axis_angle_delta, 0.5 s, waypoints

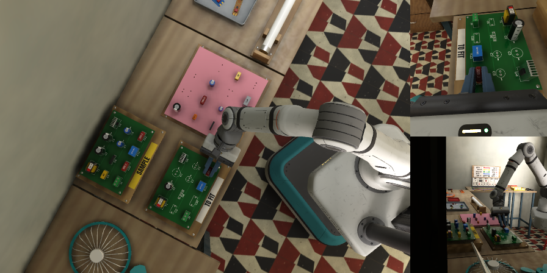R 381 436 34, -31 68 -67, 91 42 1, 12. Camera 373 453 1430, 7 -5 -100, -61 -79 0

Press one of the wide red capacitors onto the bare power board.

position: -0.2 0.5 -1.8; rotation: -0.94 -0.34 -0.03 0.2; gripper: 0.0
